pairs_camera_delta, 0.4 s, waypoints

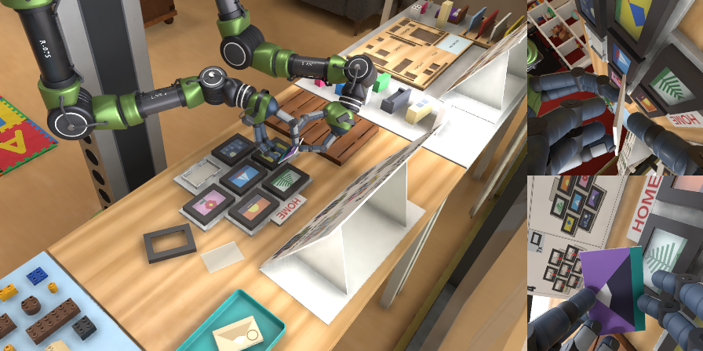R 58 -75 1101, 57 79 21, -74 40 54, 41, tips 0 -25 145, 12 40 147, -12 27 148. L 94 -89 1123, -85 52 -4, 50 84 20, 18, tips 0 19 145, 12 -17 147, -12 -16 146. Base. Camera 839, 4 -70 -71

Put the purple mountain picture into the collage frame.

R: position x=+0 y=+0 z=+0 grip=-15 thumb thumb_x=+0 thumb_y=+15 thumb_z=-5 index index_x=+0 index_y=+0 index_z=+0 middle middle_x=+0 middle_y=-26 middle_z=-9 | L: position x=+12 y=-7 z=+1 grip=+1 thumb thumb_x=+0 thumb_y=+0 thumb_z=+0 index index_x=+0 index_y=-1 index_z=+0 middle middle_x=+0 middle_y=-2 middle_z=+0 | base forward=+0 left=+0 turn_left=+0.0
